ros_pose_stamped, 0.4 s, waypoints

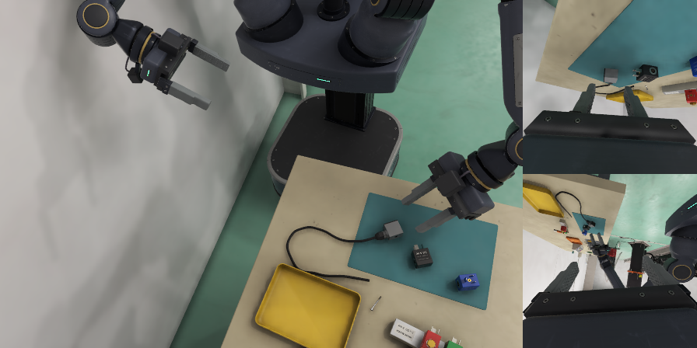R 455 -30 1097, -12 85 -52, -94 -27 -22, 110. L 478 384 912, 49 -52 -70, 72 69 -1, 49. Camera 828 384 1648, -36 -37 -86, -46 87 -18
right_pose: {position: {x: 0.4553, y: -0.0297, z: 1.0973}, orientation: {x: -0.726, y: 0.480, z: 0.326, w: 0.368}}
right_gripper: {position: 0.1100}
left_pose: {position: {x: 0.4785, y: 0.3842, z: 0.9123}, orientation: {x: 0.362, y: 0.848, z: -0.155, w: 0.355}}
left_gripper: {position: 0.0485}

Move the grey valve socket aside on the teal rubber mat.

right_pose: {position: {x: 0.4553, y: -0.0299, z: 1.0972}, orientation: {x: -0.726, y: 0.480, z: 0.326, w: 0.369}}
left_pose: {position: {x: 0.4813, y: 0.3812, z: 0.9064}, orientation: {x: 0.363, y: 0.849, z: -0.153, w: 0.353}}
